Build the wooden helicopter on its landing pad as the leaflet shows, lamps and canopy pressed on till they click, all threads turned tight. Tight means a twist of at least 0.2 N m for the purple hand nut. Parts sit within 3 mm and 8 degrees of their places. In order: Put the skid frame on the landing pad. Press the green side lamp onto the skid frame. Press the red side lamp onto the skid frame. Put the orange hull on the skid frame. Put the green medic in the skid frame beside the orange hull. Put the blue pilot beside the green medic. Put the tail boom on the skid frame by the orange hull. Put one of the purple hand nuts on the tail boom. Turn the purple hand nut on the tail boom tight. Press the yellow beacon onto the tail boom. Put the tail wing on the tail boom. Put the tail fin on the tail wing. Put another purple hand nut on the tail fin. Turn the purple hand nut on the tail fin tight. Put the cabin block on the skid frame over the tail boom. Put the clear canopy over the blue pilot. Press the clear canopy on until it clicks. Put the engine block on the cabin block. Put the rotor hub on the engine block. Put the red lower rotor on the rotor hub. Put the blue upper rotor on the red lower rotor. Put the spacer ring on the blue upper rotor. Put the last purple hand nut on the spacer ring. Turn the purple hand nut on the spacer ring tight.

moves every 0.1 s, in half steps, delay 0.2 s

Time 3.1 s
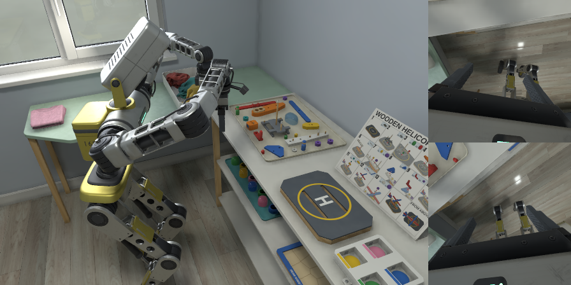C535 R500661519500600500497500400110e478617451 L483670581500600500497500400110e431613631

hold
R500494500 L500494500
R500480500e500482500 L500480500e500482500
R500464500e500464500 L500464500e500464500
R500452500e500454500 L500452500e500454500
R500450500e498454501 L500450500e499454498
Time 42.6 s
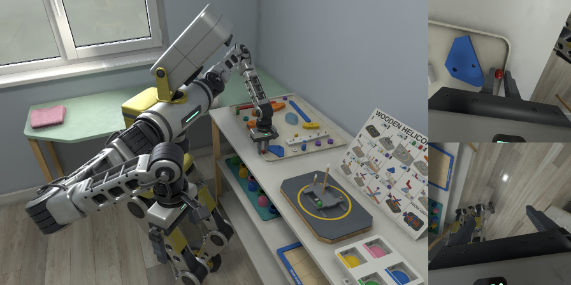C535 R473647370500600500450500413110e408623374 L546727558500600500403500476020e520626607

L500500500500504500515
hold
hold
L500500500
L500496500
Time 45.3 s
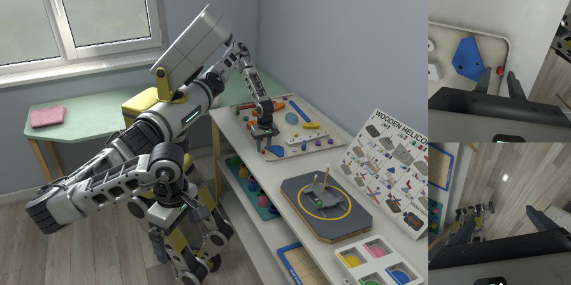C535 R473647370500600500450500413110e408623374 L546724558500600500403500477035e519624607

hold
hold
L500498500501500502465
hold
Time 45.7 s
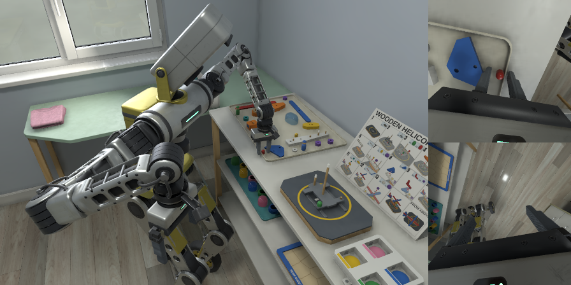C535 R473647370500600500450500413110e408623374 L546727558501600500403501477035e521626607

L500500500
hold
hold
hold
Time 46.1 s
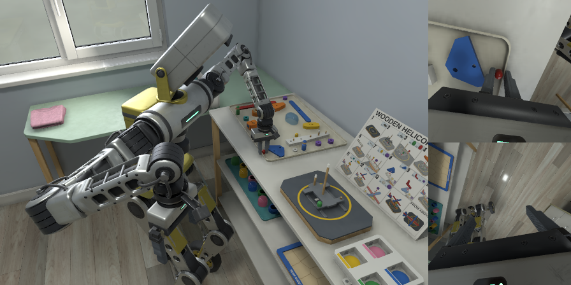C535 R473647370500600500450500413110e408623374 L546727558500600501403500476021e521626607

hold
hold
hold
hold
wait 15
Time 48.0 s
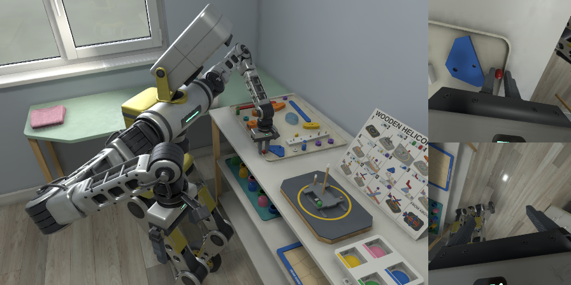C535 R473647370500600500450500413110e408623374 L546727558500600501403500475021e521626607

hold
hold
hold
hold
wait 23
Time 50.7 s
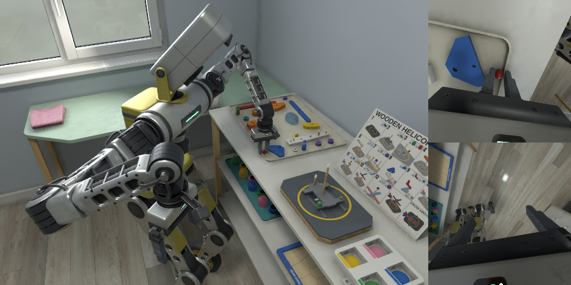C535 R473647370500600500450500413110e408623374 L546727558500600501403500475021e521626607

hold
hold
hold
L500500500499504498514
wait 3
L500496500
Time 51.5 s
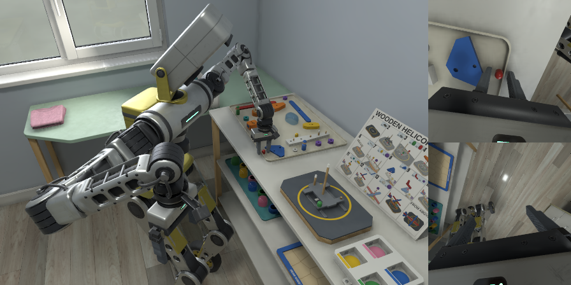C535 R473647370500600500450500413110e408623374 L546727558500600500403501476035e521626607

L500484500
L500470500
L500454500e473484509
L500446500
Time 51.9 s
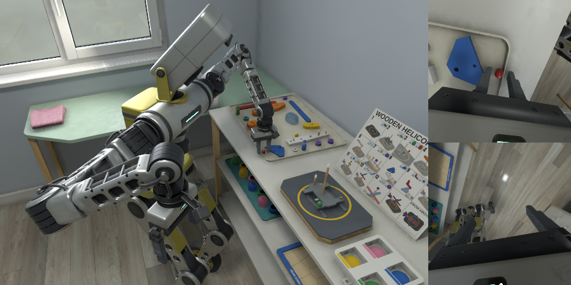C535 R473647370500600500450500413110e408623374 L546726558500600500403500477035e520625607

L502448499
L500458500
L500470500
L500482500
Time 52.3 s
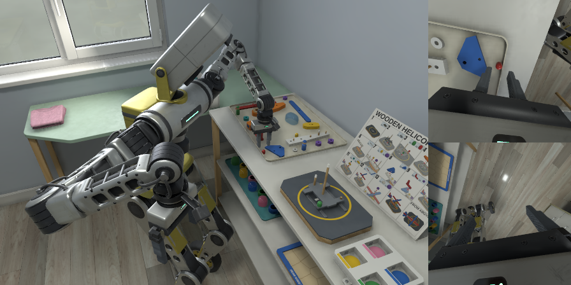C535 R473647370500600500450500413110e408623374 L546715558501600500403501477035e514621609

L500492500
hold
hold
hold
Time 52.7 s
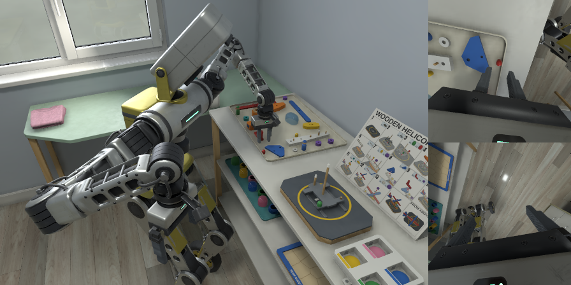C535 R473647370500600500450500413110e408623374 L546711558500600500403500477035e512619609

hold
L502514499
L504530498501500502500
L502546499
L503556501
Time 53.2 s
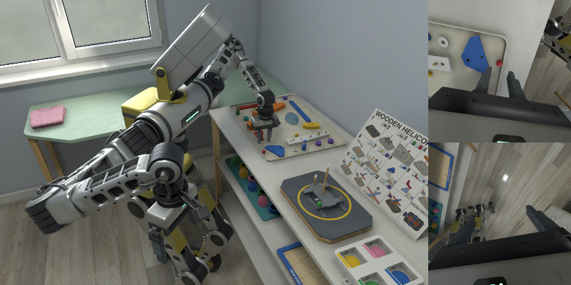C535 R473647370500600500450500413110e408623374 L547713558500600500403500477035e512619609

L500550500
L500540500
L500530500
L500522500
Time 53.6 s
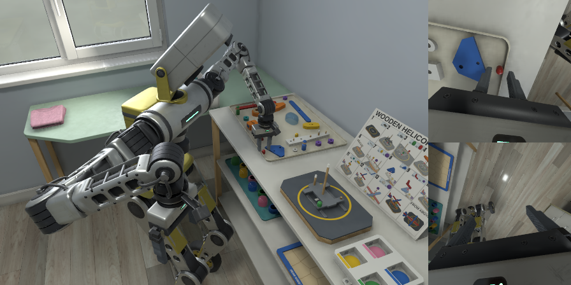C535 R473647370500600500450500413110e408623374 L547723558500600501403500477035e518624608

L500510500
hold
L500500500
L500500500500500500466
